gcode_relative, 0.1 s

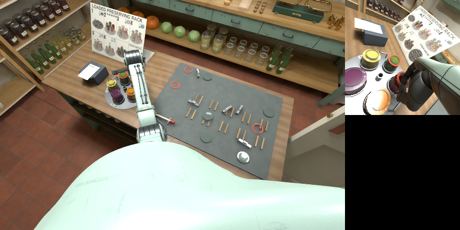R 762 3 84, -9 1 -100, 100 -2 -9, 0, tips 23 45 128, 25 66 130, 8 53 78, -13 50 70. Head -17 60. Camera 94 -19 796, 48 -14 -87, -29 -96 0

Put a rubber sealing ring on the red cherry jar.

G91 G1 X-0.9 Y0.5 Z-1.4
M100 (index) -0.6 0.7 0.9
